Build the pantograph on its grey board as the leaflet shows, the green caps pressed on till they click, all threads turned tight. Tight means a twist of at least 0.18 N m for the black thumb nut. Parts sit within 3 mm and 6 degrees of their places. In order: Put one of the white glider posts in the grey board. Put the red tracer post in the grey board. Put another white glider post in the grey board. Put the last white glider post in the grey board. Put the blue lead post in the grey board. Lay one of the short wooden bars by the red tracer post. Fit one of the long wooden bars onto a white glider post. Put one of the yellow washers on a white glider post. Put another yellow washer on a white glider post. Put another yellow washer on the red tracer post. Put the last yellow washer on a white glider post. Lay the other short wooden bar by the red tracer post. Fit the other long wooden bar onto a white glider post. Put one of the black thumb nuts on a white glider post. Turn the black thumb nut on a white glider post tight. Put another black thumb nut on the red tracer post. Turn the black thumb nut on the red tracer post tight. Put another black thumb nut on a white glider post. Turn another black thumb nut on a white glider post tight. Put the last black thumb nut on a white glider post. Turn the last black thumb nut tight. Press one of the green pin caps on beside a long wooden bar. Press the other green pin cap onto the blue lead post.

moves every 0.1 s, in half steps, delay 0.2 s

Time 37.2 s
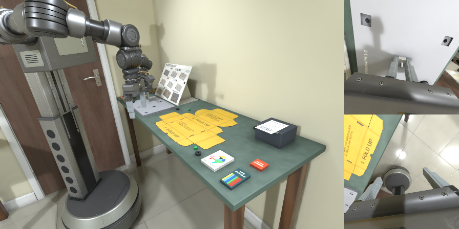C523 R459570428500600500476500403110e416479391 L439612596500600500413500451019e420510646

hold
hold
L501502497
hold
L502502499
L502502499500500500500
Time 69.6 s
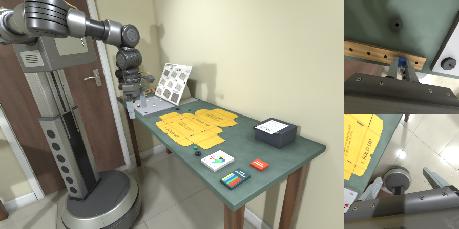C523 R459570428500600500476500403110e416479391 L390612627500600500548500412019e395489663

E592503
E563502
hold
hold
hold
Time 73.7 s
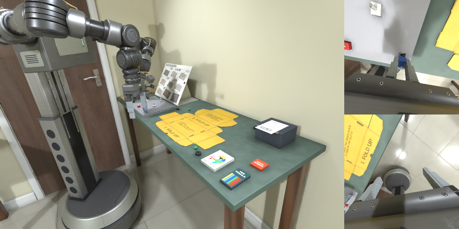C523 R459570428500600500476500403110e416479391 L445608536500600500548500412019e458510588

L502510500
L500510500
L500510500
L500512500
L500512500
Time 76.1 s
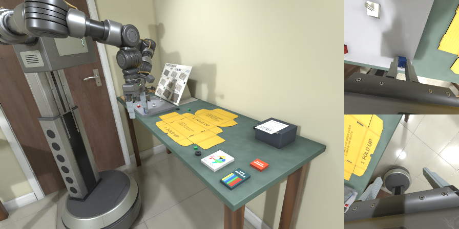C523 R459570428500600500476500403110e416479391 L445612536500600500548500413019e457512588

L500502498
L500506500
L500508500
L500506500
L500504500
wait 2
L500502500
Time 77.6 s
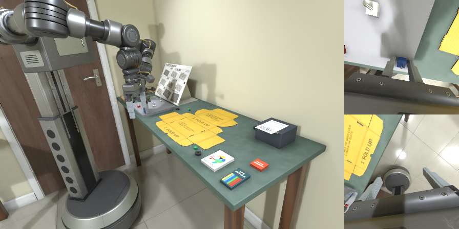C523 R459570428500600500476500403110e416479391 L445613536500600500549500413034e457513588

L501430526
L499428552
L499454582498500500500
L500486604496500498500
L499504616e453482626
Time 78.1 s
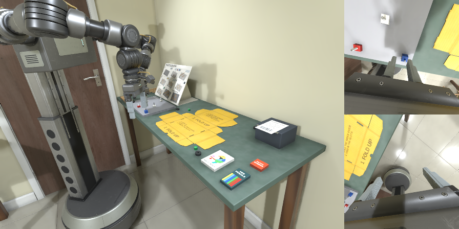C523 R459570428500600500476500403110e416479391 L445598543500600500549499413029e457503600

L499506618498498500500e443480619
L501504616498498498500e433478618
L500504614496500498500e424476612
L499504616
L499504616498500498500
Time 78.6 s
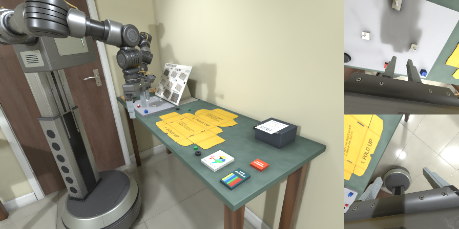C523 R459570428500600500476500403110e416479391 L446599573502600497549496413029e441498632

L500504614496498498500
L502504614
L501504616498500498500
L500504614498500498500
L500504614496498498500
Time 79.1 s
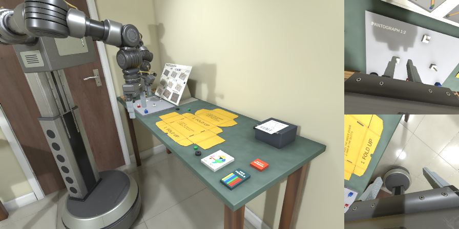C523 R459570428500600500476500403110e416479391 L446600604503600494550493414029e419491652

L502504614
L502504614498500498500
L502504614498500498500
L500504614496500498500
L502504612
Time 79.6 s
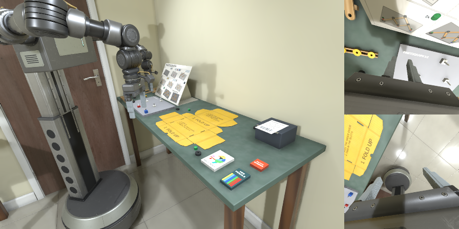C523 R459570428500600500476500403110e416479391 L446601635505600491550490414029e404486660

L504504614498498498500
L510504613496498496500
L526502602494498496500
L543502587494498496500
L551500559494498496500e547524477
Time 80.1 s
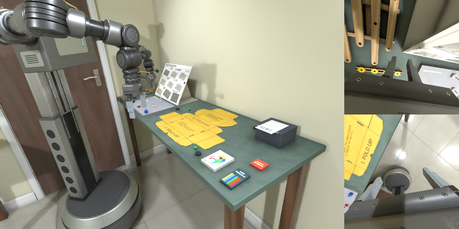C523 R459570428500600500476500403110e416479391 L447602665507599487551485415029e403487661

L544500537494498496500
L529498518
hold
hold
hold
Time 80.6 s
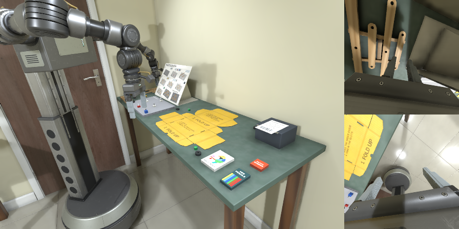C523 R459570428500600500476500403110e416479391 L457602677510598483551480416029e411492656

L498520500
L500540500
L500548498
L500548500
L498540500
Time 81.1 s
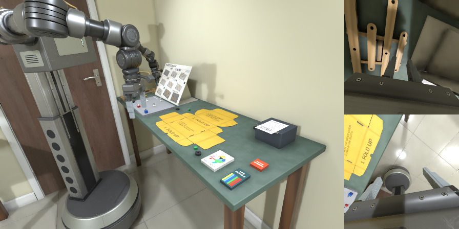C523 R459570428500600500476500403110e416479391 L457608677510598483551480416029e414497654

L498528500
L498514500
hold
hold
L500500498500500500471
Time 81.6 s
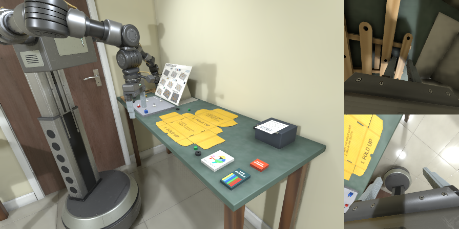C523 R459570428500600500476500403110e416479391 L457615677510598483551480416029e415503652

hold
hold
hold
hold
hold
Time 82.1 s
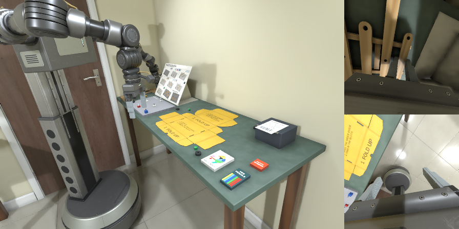C523 R459570428500600500476500403110e416479391 L457616677510598483551480416019e415503651

L500474500
L498448500
L486422495
L469414484
L440434467
L419468449
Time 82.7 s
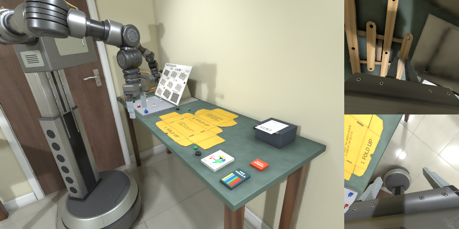C523 R459570428500600500476500403110e416479391 L454601675511598483551480416019e407489658

L420490431
L433500418500504500500
L459504404500514500500
L484506395498524500500
L500506390498526502500
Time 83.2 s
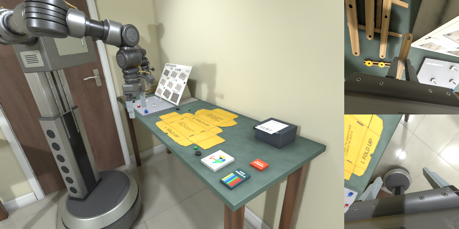C523 R458570429500600500476500403110e416479391 L436598657510598483548480414019e390480665

L504506388500524502500
L506506388500522500500
L506506386500522500500
L506506386500524500500
L508506386498524500500e566526474
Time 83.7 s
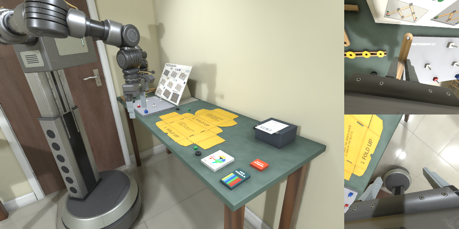C523 R459570428500600500476500403110e416479391 L437599627506598481528481406019e399484662

L506508388498522502500
L508506386500522500500
L504508388500522500500
L506506388500522500500
L506506388500522500500e584534435
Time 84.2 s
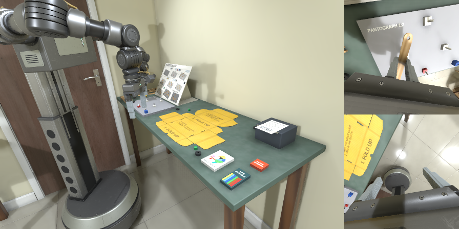C523 R459570428500600500476500403110e416479391 L439601597502598480507480402019e418492653

L506506388500522500500e584532427
L506504398500522500500e576526426
L505504412500518500500e564520432
L504504436500512500500
L502502460500508500500
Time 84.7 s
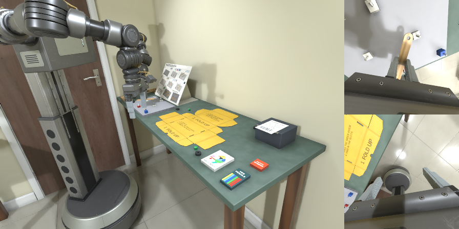C523 R459570428500600500476500403110e416479391 L441603569498598481488480403019e438499634

L501500476
L501500484498504500500
hold
hold
hold
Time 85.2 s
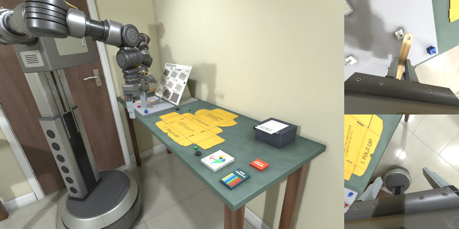C523 R459570428500600500476500403110e416479391 L441603563497598480483480403019e442501629

hold
L500502502
L502504506
L502506508
L502504508
L500504508
L502504508
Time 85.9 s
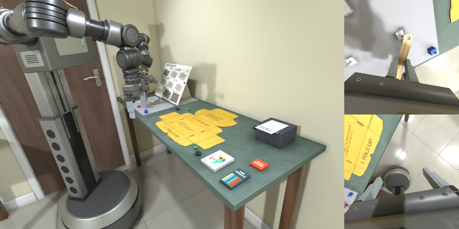C523 R459570428500600500476500403110e416479391 L441604564497598480483480403019e442501630

L502506508
L502506506
L500508504
L500508502
L498510500
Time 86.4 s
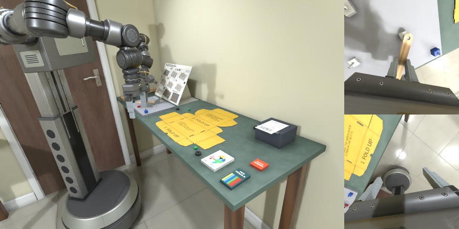C523 R459570428500600500476500403110e416479391 L442605566497598480483480403019e441502631

L500510500
L500510500
L500510500
L500510500
L500510500
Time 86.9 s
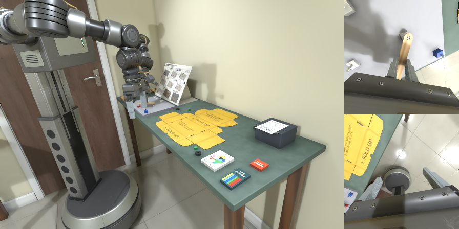C523 R459570428500600500476500403110e416479391 L442608566497598480483480403019e440504630

L500508500
L500510500
L500510500
L498508500
L498504500
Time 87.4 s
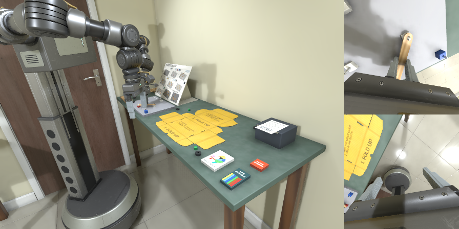C523 R459570428500600500476500403110e416479391 L442611566497598480484480403019e440505629

L500500500
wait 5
L500500500500500500510
hold
hold
hold
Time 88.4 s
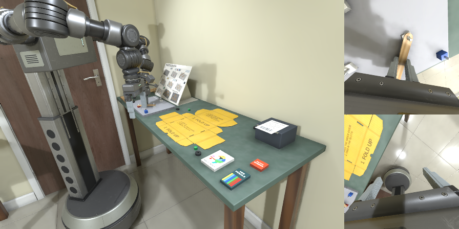C523 R459570428500600500476500403110e416479391 L442612566497598480483480403026e440505629

L498498498
L498480498
L500456500
L501438516
L498434534502498500500
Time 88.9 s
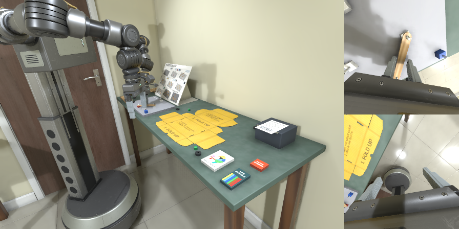C523 R459570428500600500476500403110e416479391 L442607566497598480483480403029e440503631

L497454560504490502500
L497482584506482502500
L496500602506478502500
L496506612506478502500
L496506614506480502500
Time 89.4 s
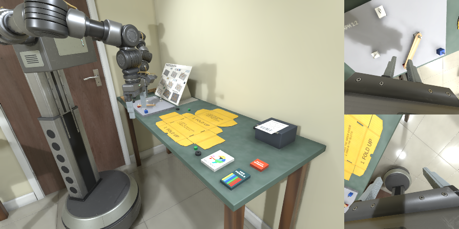C523 R459570428500600500476500403110e416479391 L441598583498599483495483402029e429494644

L496504612506480502500
L496504612506478502500
L498506612506478502500
L498506612506480502500
L498506612506480500500
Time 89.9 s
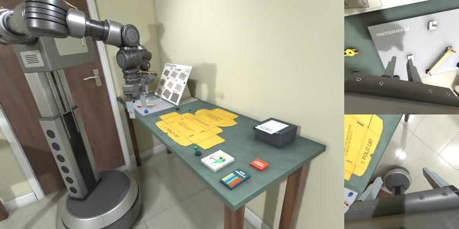C523 R459570428500600500476500403110e416479391 L440599613498599488514488402029e412488656

L498506612506480500500
L496504612508480500500
L496504612508478500500
L498504612508478500500
L498506614508480500500
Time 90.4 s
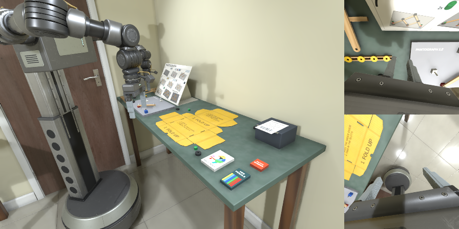C523 R459570428500600500476500403110e416479391 L440601643499600493533494406029e401485661

L498506612508480498500
L496504600506482498500
L497502582506486500500
L497502560504488500500
L498502536
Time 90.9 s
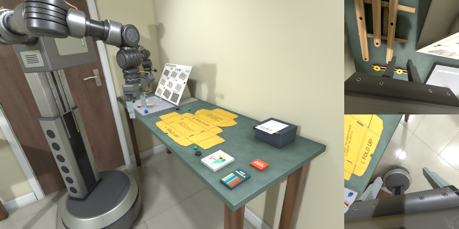C523 R459570428500600500476500403110e416479391 L439602671500600498548499412029e400484662

L499500522502496500500
L499500516
L500500508502498500500
hold
hold
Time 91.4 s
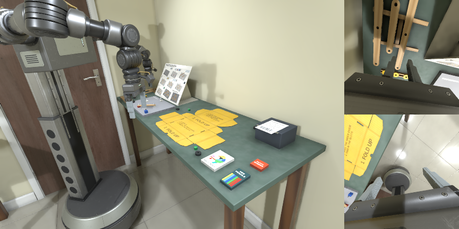C523 R459570428500600500476500403110e416479391 L438602677500600500552500415029e400485662

L500518500
L500538502
L500548502
L500548502
L500540500
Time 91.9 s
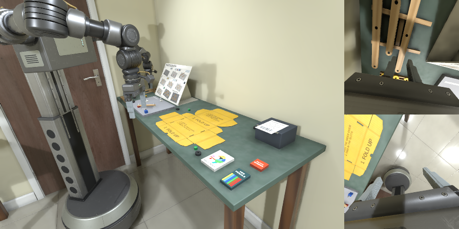C523 R459570428500600500476500403110e416479391 L438609677500600500552500415029e404489660

L498530500
hold
L500504498
hold
L500500500500500500471
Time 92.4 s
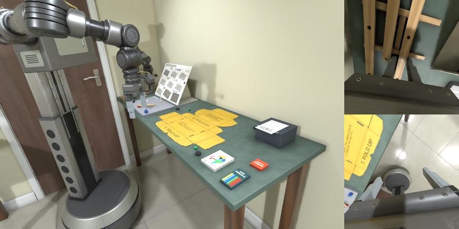C523 R459570428500600500476500403110e416479391 L438615677500600500552500415029e407494658

hold
hold
hold
hold
hold
hold
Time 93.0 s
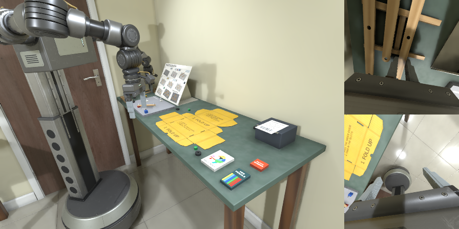C523 R459570428500600500476500403110e416479391 L438615678500600500552500415019e407494658

hold
L500476500
L498450498
L493424490
L479414475
L459438450
L440472426
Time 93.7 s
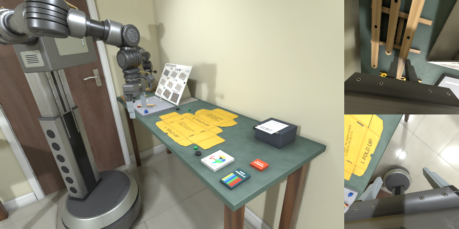C523 R459570428500600500476500403110e416479391 L437602675500600501552500415019e398484662

L433496414
L431504414
L431506414
L433506414e480494505
L439508410
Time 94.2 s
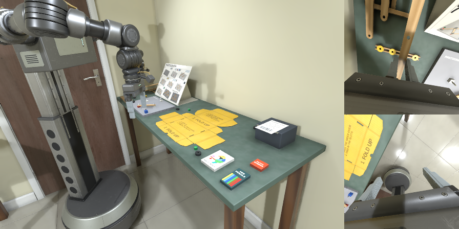C523 R459570428500600500476500403110e416479391 L420599654500600501552501415019e388477665

L453506409500502500500
L473506412500514500500
L493506419498528500500
L510506422498536500500
L520506423500538500500
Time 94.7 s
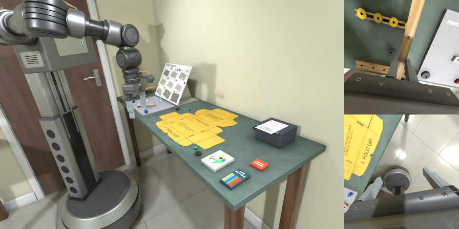C523 R459570428500600500476500403110e416480391 L410600631500600500543500410019e391480664

L526506423500538500500
L532506422500538500500e574540470
L532506424500538500500
L534504424500538500500
L528504427500536502500
